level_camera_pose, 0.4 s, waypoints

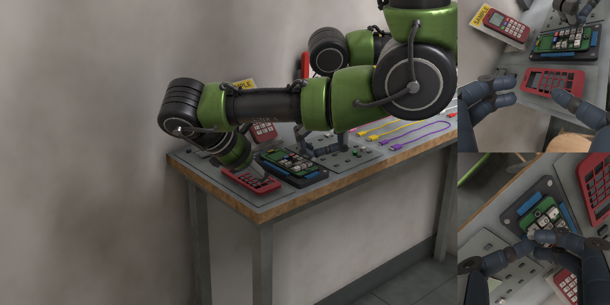R 161 497 1035, -37 92 12, -93 -36 -10, 0, tips 0 -9 130, 12 9 131, -12 6 130. L 13 450 951, 19 52 84, 68 54 -49, 40, tips 0 29 130, 12 -28 131, -12 -28 131. Base. Camera 534, -1 42 91, 100 3 0
R540624509463592512407464490000t500500500i500500500m500500500 L503613488519552584568554451040t500500500i500500500m500500500 B500500500

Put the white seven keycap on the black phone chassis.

R535624506466593514437489423000t500502499i500497498
